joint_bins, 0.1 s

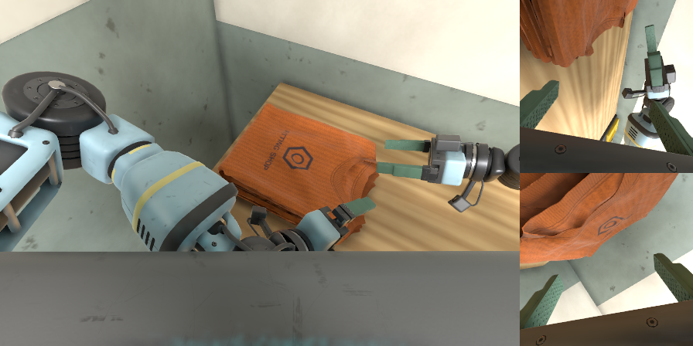R joints 21 64 -13 111 120 -46 -44, 450 -269 165, 39 84 -37, -78 52 36, 110. L joints 100 5 -115 131 -1 -67 7, 293 -149 169, 45 -77 -45, 27 -36 89, 110. Torso joints 467. Base. Head 0 57. Camera 143 0 572, 54 0 -84, 0 -100 0

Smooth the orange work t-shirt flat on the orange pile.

140 122 119 124 125 127 143 255 130 136 127 126 122 149 127 255 128 128 128 128 128 128
